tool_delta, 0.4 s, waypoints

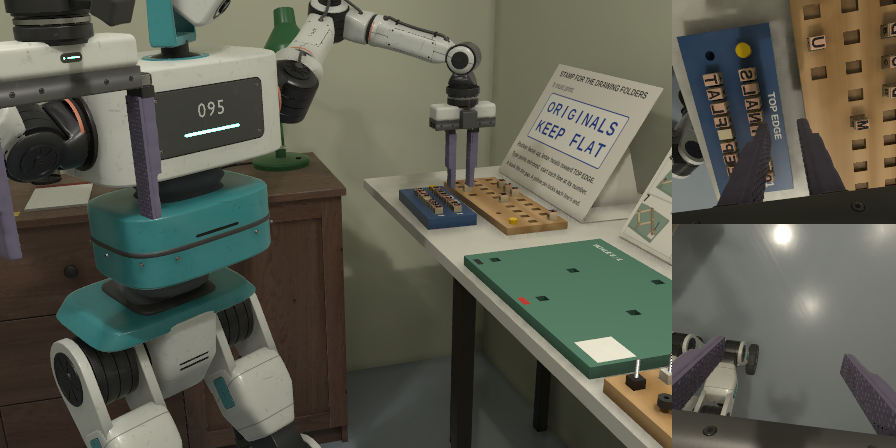R -240 212 633, 0 100 0, -70 0 -71, 128. L 253 433 1496, 0 100 0, 98 0 20, 30. Base. Camera 500, -1 33 94, 100 3 0

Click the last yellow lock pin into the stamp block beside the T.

R500500500 L361549504500499498500 B500500500
